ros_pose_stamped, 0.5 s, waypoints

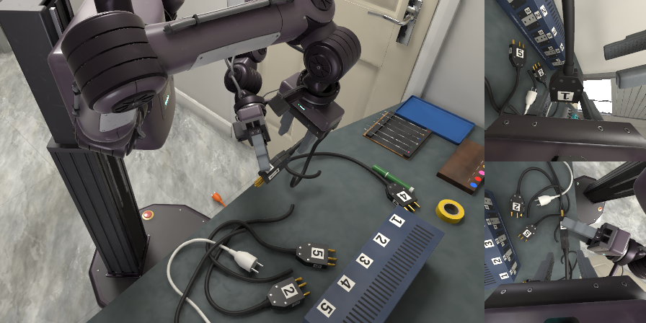R 415 -203 1086, -16 16 -97, -69 69 23, 42. L 366 -209 1003, 25 -87 -42, -18 -47 86, 53. Camera 326 -757 1609, -1 68 -73, 100 3 1
right_pose: {position: {x: 0.4149, y: -0.2027, z: 1.0864}, orientation: {x: 0.378, y: -0.918, z: -0.107, w: 0.043}}
right_gripper: {position: 0.0420}
left_pose: {position: {x: 0.3660, y: -0.2086, z: 1.0031}, orientation: {x: 0.843, y: -0.009, z: 0.156, w: 0.514}}
left_gripper: {position: 0.0533}

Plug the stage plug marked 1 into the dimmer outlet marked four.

right_pose: {position: {x: 0.3998, y: -0.1923, z: 1.0122}, orientation: {x: 0.375, y: -0.920, z: -0.108, w: 0.043}}
left_pose: {position: {x: 0.3659, y: -0.2085, z: 1.0035}, orientation: {x: 0.843, y: -0.010, z: 0.158, w: 0.513}}
left_gripper: {position: 0.0433}
